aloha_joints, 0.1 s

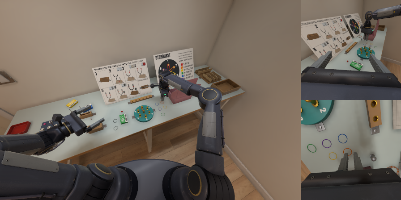R joints 8 69 47 56 116 -82 -63, 625 -102 41, 0 0 -100, 99 17 0, 15. L joints 58 3 2 131 73 71 25, 367 300 204, 77 -59 -24, -63 -77 -12, 110. Torso joints 511. Base. Camera 51 0 672, 66 0 -75, -1 -100 0
[1.020, 0.047, 0.036, 2.290, 1.268, 1.246, 0.429, 1.00, 0.144, 1.211, 0.827, 0.979, 2.025, -1.431, -1.108, 0.14, 0.511, 0.000, 0.000, 0.000]

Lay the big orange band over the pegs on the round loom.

[1.020, 0.047, 0.036, 2.290, 1.268, 1.246, 0.430, 1.00, 0.146, 1.215, 0.825, 0.981, 2.022, -1.425, -1.107, 0.14, 0.511, 0.000, 0.000, 0.000]
